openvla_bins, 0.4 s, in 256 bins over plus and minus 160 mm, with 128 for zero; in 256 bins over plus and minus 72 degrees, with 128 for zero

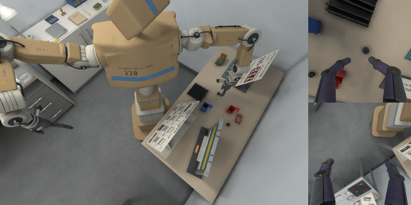R -502 142 736, 5 41 91, 99 -17 2, 126, tips 0 -74 146, 0 74 147. L 550 -90 1169, 5 40 92, 31 -88 37, 44, tips 0 31 146, 0 -30 147. Base. Camera 1149, -5 -41 -91

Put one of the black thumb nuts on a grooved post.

128 128 128 128 128 128 255 128 128 128 128 128 128 135 116 143 128 128 128 89 128 128 128 128 128 128 128 128 128
